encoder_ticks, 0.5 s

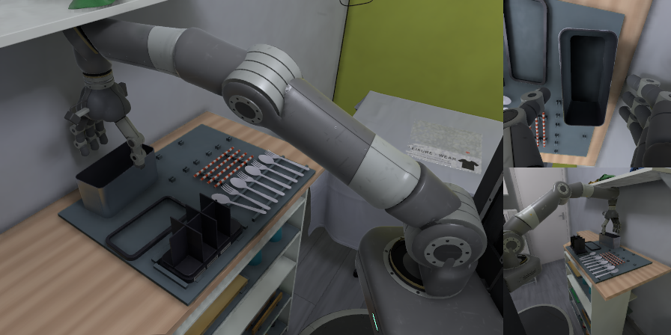R joints 13 52 -31 48 -8 102 -37, 706 -307 134, 1 -1 -100, 87 -49 1, 119, tips 0 -73 176, 30 71 178, 0 70 179, -30 70 178. Torso joints 566. Base. Camera 404 475 681, -3 -80 -60, -100 2 2
2191,2637,1695,2597,1961,3205,1625,119,0,-73,176,30,71,178,0,70,179,-30,70,178,566,0,0,2048

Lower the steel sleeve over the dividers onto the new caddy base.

2183,2641,1701,2628,1982,3157,1643,109,0,-67,176,30,66,178,0,66,177,-30,66,177,566,0,0,2048
